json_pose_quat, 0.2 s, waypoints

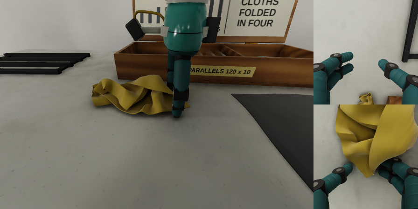R 409 -12 17, 1 0 -100, 100 0 1, 45, tips 0 -32 145, 12 31 147, -12 30 147. L 404 404 146, 1 0 -100, 100 1 1, 44, tips 0 31 146, 12 -30 147, -12 -30 146. Base. Head 5 34. Camera 192 8 149, 83 7 -56, 9 -100 0
{"right": {"position": [0.409, -0.012, 0.017], "rotation": [0.003, 0.708, 0.707, 0.006], "gripper": 0.045, "thumb": [0.000, -0.032, 0.145], "index": [0.012, 0.031, 0.147], "middle": [-0.012, 0.030, 0.147]}, "left": {"position": [0.404, 0.404, 0.146], "rotation": [0.002, 0.705, 0.709, 0.005], "gripper": 0.044, "thumb": [0.000, 0.031, 0.146], "index": [0.012, -0.030, 0.147], "middle": [-0.012, -0.030, 0.146]}, "base": [0.000, 0.000, 0.000], "head": [0.086, 0.593]}

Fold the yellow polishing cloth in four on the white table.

{"right": {"position": [0.410, -0.012, 0.015], "rotation": [0.005, 0.708, 0.706, 0.008], "gripper": 0.036, "thumb": [0.000, -0.027, 0.145], "index": [0.012, 0.026, 0.147], "middle": [-0.012, 0.026, 0.147]}, "head": [0.085, 0.590]}
